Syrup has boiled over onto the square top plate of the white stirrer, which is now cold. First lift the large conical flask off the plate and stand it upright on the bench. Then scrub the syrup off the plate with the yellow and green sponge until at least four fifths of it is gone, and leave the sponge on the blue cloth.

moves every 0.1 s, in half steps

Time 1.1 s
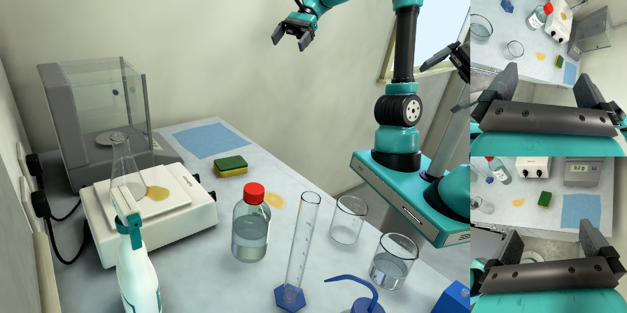C531 R543548511445561443427497568094 L604545399417554489453442566094

hold
L483504500497500500500
L456510499494500501497
L430514497491502498500
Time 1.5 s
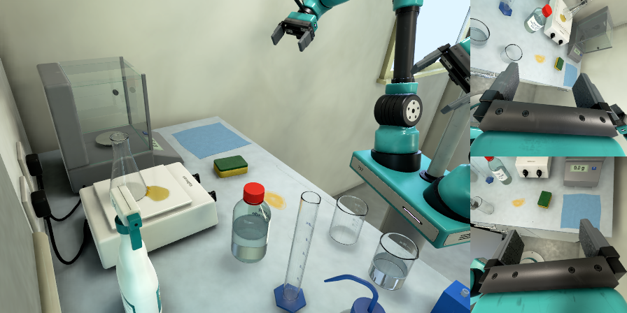C531 R543548511445561443427497568094 L599546399417554488453443567091

L411516495488502499500
L398520496487502500500
L395522496486502499495
L398520496486502499500
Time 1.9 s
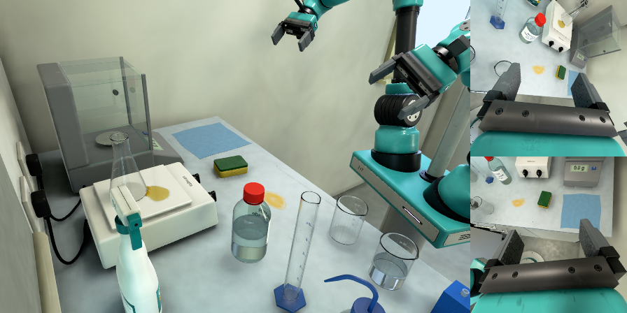C531 R543548511445561444427497568094 L578550399417554484454451573086

L398518496487502500500
L398518496487502500500
L398520496487502500496
L398520496486502499500
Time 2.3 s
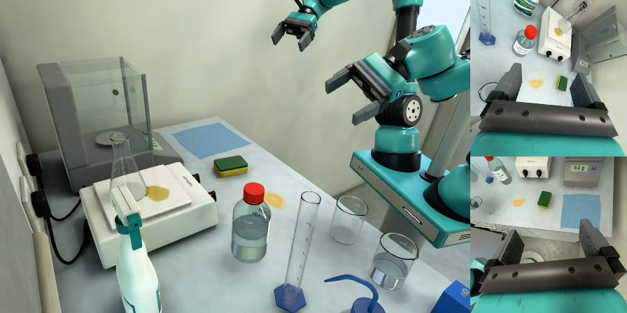C531 R543548511445561444427497568094 L552555398417552480455459579082

L395518496486502499500
L400518497487502500500
L400518497487502500496
L398518496484502501500
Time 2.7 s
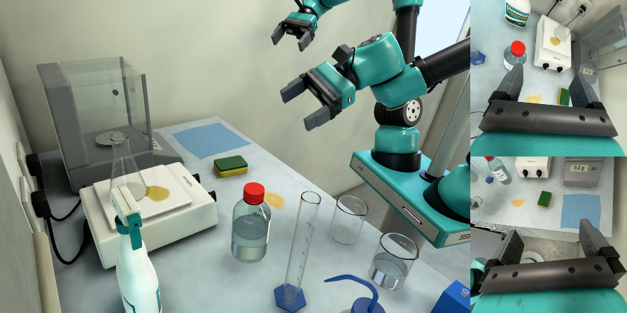C531 R543548511445561444427497568094 L529560397417551476456468584078

L397518497484502501500
L400518497487502500500
L397518497487502500496
L400518497486502499500
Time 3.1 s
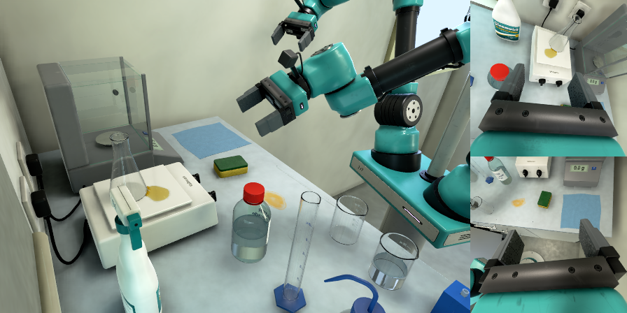C531 R543548511445561444427497568094 L506564397417548472457478588074

L398518499486502499497
L397518497487502500500
L398518496487502500500
L400516497486502499500
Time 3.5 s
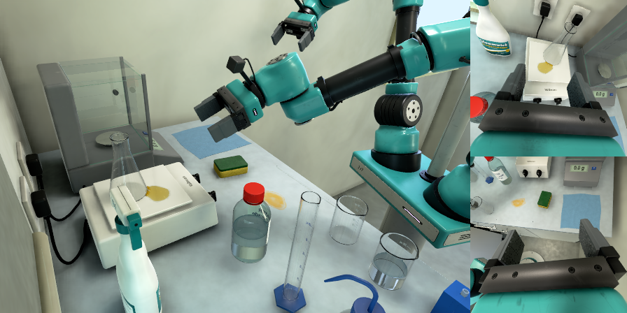C531 R543548511445561444427497568094 L484569396417546469459487590071

L397516497486502499496
L400516497487502500500
L402516497487502500500
L413514499487500500500
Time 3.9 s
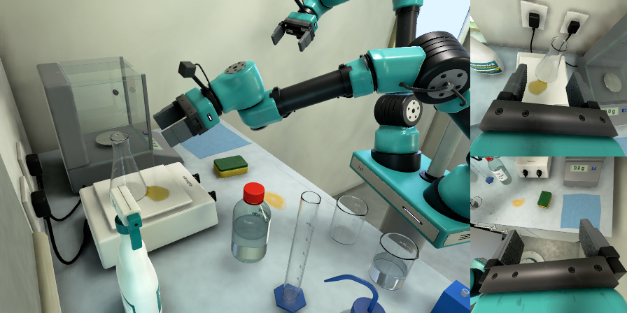C531 R543548511445561444427497568094 L461573395417543465460496592067

L430512500489500502500
L457504500
L483498500497500500500
hold
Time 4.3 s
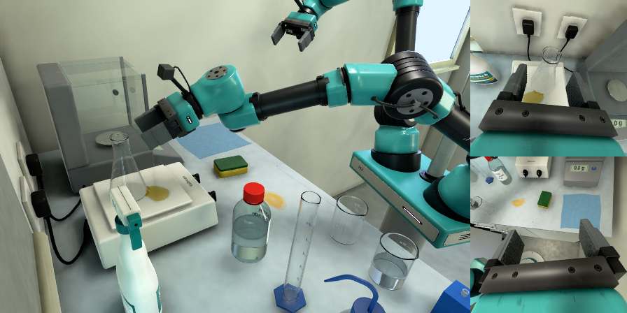C531 R543548511445561443427497568094 L453574395417541464460500592067

hold
L498502499
L483510492500504503500
L468522486500506503496
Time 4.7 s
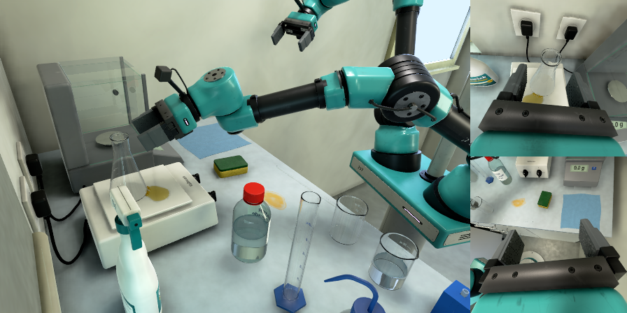C531 R543548511445561443427497568094 L452575395416541465461500592067

L456528482498508503500
L452526481496510505495
L458524483499508504500
L466516489500506503500
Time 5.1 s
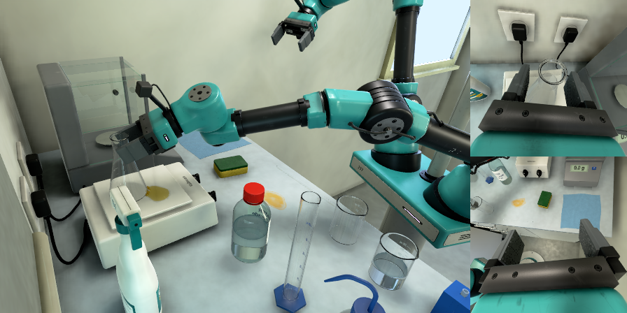C531 R543548511445561443427497568094 L442581391413538470467500594059

L479508494
hold
hold
L500500500499500502460
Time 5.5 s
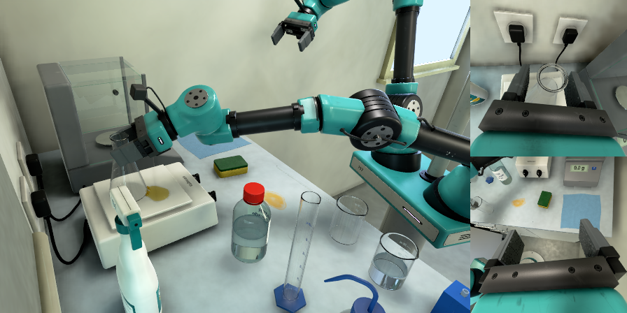C531 R543548511445561443427497568094 L440582390412538471468500595059

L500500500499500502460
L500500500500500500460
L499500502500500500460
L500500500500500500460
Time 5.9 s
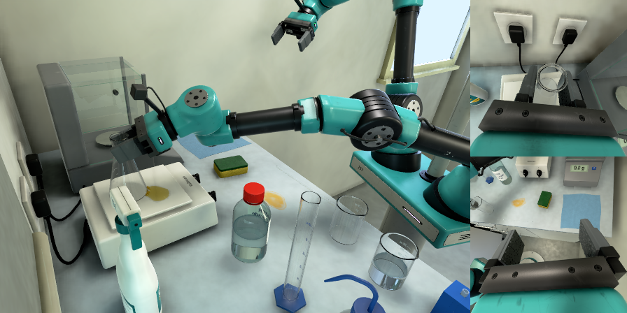C531 R543548511445561443427497568094 L440582390412537471468500595037

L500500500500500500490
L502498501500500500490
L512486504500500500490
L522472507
